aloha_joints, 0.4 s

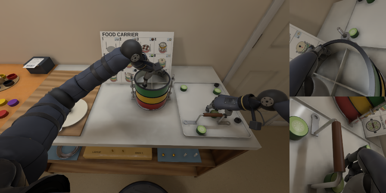R joints 66 65 -77 103 93 -47 -44, 530 -255 882, 20 -7 -98, 33 94 0, 32, tips 15 14 125, 15 79 125, 6 43 74, -10 40 66, -21 39 60. L joints 63 29 -52 103 55 -86 25, 566 76 985, -4 2 -100, -85 53 4, 96, tips 14 11 121, 21 -130 107, 4 -130 109, -12 -131 105, -31 -125 83. Torso joints 672. Base. Head 12 48. Camera 128 16 1381, 66 14 -74, 21 -98 0
[1.105, 0.514, -0.905, 1.790, 0.958, -1.500, 0.441, 1.00, 0.014, 0.011, 0.121, 0.021, -0.130, 0.107, 0.004, -0.130, 0.109, -0.012, -0.131, 0.105, -0.031, -0.125, 0.083, 1.160, 1.141, -1.350, 1.805, 1.627, -0.821, -0.763, 0.34, 0.015, 0.014, 0.125, 0.015, 0.079, 0.125, 0.006, 0.043, 0.074, -0.010, 0.040, 0.066, -0.021, 0.039, 0.060, 0.672, 0.000, 0.000, 0.000, 0.210, 0.836]

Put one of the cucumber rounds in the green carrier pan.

[1.131, 0.494, -0.930, 1.739, 0.962, -1.477, 0.432, 1.00, 0.015, 0.022, 0.118, 0.021, -0.116, 0.118, 0.004, -0.117, 0.120, -0.012, -0.117, 0.116, -0.028, -0.114, 0.095, 1.172, 1.140, -1.365, 1.801, 1.633, -0.817, -0.765, 0.25, 0.015, 0.019, 0.125, 0.015, 0.075, 0.125, 0.007, 0.043, 0.074, -0.010, 0.040, 0.065, -0.022, 0.039, 0.059, 0.672, 0.000, 0.000, 0.000, 0.210, 0.836]
